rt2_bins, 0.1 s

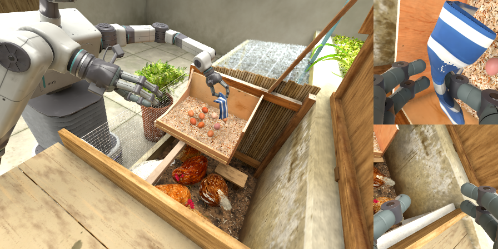R 745 -105 533, 74 48 -47, 64 -30 71, 59, tips 0 -39 145, 12 37 147, -12 38 146. L 789 497 272, 75 4 -66, -65 -16 -74, 12, tips 0 13 144, 12 -20 146, -12 -14 147. Camera 990 -399 799, -30 69 -66, 85 51 14

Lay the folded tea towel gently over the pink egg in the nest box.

0 128 128 128 128 128 128 134 128 128 128 128 128 128 128 128 128 129 136 118 133 126 129 254 128 128 128 128 128 128 128 128 128
